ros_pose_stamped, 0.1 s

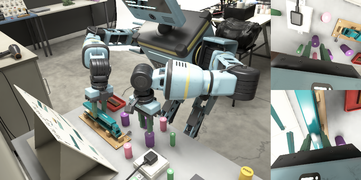R 590 28 79, 20 0 -98, -98 -1 -20, 33. L 531 263 105, 0 1 -100, 1 -100 -1, 29. Base. Camera 933 732 644, -53 -67 -52, -75 65 -8
right_pose: {position: {x: 0.5904, y: 0.0282, z: 0.0792}, orientation: {x: -0.707, y: 0.700, z: -0.070, w: 0.073}}
right_gripper: {position: 0.0333}
left_pose: {position: {x: 0.5310, y: 0.2633, z: 0.1051}, orientation: {x: -1.000, y: -0.005, z: -0.001, w: 0.003}}
left_gripper: {position: 0.0288}
base: {forward: 0.0000, left: 0.0000, turn_left: 0.000}

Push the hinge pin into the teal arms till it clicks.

right_pose: {position: {x: 0.5879, y: 0.0282, z: 0.0783}, orientation: {x: -0.708, y: 0.699, z: -0.070, w: 0.073}}
right_gripper: {position: 0.0010}
left_pose: {position: {x: 0.5309, y: 0.2633, z: 0.1052}, orientation: {x: -1.000, y: -0.005, z: -0.001, w: 0.003}}
